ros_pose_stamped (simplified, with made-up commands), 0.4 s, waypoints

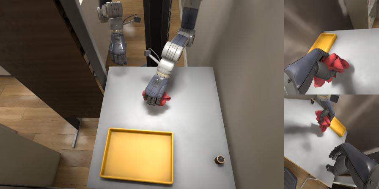R 338 -76 116, 0 0 -100, 95 30 0, 24, tips 15 27 124, 21 66 125, 4 66 126, -13 67 121, -28 68 109. L 505 115 85, 0 0 -100, -93 37 0, 16, tips 15 -31 124, 22 -62 126, 4 -62 125, -12 -63 121, -28 -65 110. Base. Camera 887 213 794, -47 -18 -86, -26 96 -6
right_pose: {position: {x: 0.3384, y: -0.0756, z: 0.1156}, orientation: {x: -0.590, y: -0.808, z: -0.001, w: 0.001}}
right_gripper: {position: 0.0242}
right_thumb: {thumb_x: 0.0153, thumb_y: 0.0270, thumb_z: 0.1242}
right_index: {index_x: 0.0208, index_y: 0.0662, index_z: 0.1249}
right_middle: {middle_x: 0.0041, middle_y: 0.0663, middle_z: 0.1256}
right_ring: {ring_x: -0.0126, ring_y: 0.0667, ring_z: 0.1214}
right_little: {little_x: -0.0277, little_y: 0.0684, little_z: 0.1093}
left_pose: {position: {x: 0.5053, y: 0.1152, z: 0.0854}, orientation: {x: 0.559, y: -0.829, z: -0.002, w: 0.000}}
left_gripper: {position: 0.0159}
left_thumb: {thumb_x: 0.0149, thumb_y: -0.0313, thumb_z: 0.1242}
left_index: {index_x: 0.0216, index_y: -0.0623, index_z: 0.1258}
left_middle: {middle_x: 0.0041, middle_y: -0.0621, middle_z: 0.1251}
left_ring: {ring_x: -0.0124, ring_y: -0.0631, ring_z: 0.1213}
left_little: {little_x: -0.0277, little_y: -0.0646, little_z: 0.1095}
base: {forward: 0.0000, left: 0.0000, turn_left: 0.000}

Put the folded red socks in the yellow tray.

right_pose: {position: {x: 0.3383, y: -0.0758, z: 0.1156}, orientation: {x: -0.590, y: -0.808, z: -0.001, w: 0.001}}
right_gripper: {position: 0.0243}
right_thumb: {thumb_x: 0.0154, thumb_y: 0.0268, thumb_z: 0.1243}
right_index: {index_x: 0.0207, index_y: 0.0662, index_z: 0.1249}
right_middle: {middle_x: 0.0041, middle_y: 0.0665, middle_z: 0.1257}
right_ring: {ring_x: -0.0125, ring_y: 0.0673, ring_z: 0.1214}
right_little: {little_x: -0.0276, little_y: 0.0682, little_z: 0.1092}
left_pose: {position: {x: 0.5053, y: 0.1152, z: 0.0855}, orientation: {x: 0.559, y: -0.829, z: -0.001, w: 0.000}}
left_gripper: {position: 0.0137}
left_thumb: {thumb_x: 0.0150, thumb_y: -0.0331, thumb_z: 0.1242}
left_index: {index_x: 0.0206, index_y: -0.0617, index_z: 0.1251}
left_middle: {middle_x: 0.0044, middle_y: -0.0618, middle_z: 0.1250}
left_ring: {ring_x: -0.0124, ring_y: -0.0628, ring_z: 0.1212}
left_little: {little_x: -0.0276, little_y: -0.0646, little_z: 0.1095}
base: {forward: 0.0037, left: 0.0054, turn_left: -0.047}
